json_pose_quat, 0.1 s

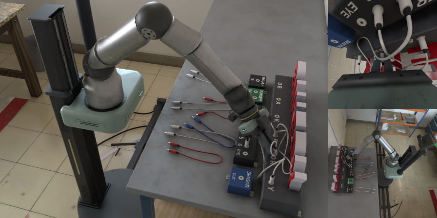R 675 -105 915, 65 -34 -68, 46 89 0, 11. Base. Camera 589 -947 1764, -24 72 -65, 96 28 -4
{"arm": {"position": [0.675, -0.105, 0.915], "rotation": [0.388, 0.217, 0.891, -0.095], "gripper": 0.011}, "base": [0.000, 0.000, 0.000]}

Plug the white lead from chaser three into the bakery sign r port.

{"arm": {"position": [0.676, -0.105, 0.912], "rotation": [0.391, 0.219, 0.889, -0.091], "gripper": 0.000}}
